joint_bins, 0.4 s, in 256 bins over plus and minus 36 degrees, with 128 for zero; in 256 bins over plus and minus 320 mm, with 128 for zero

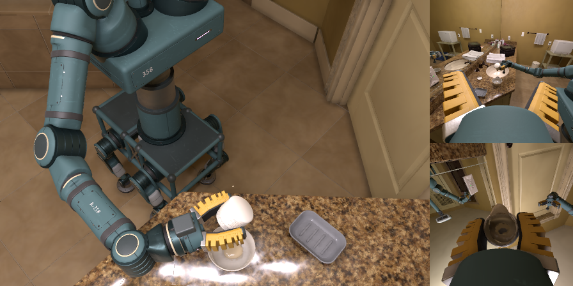R joints 66 110 110 74 139 -64 99, 656 -301 208, 46 87 17, -88 47 1, 49. L joints 21 19 3 100 65 83 51, 541 193 470, 18 -98 -7, -98 -18 -11, 87. Torso joints 215. Camera 834 -550 890, -39 42 -82, 72 70 2

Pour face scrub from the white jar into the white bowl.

114 65 148 150 142 156 197 116 127 129 128 127 128 127 128 254 128
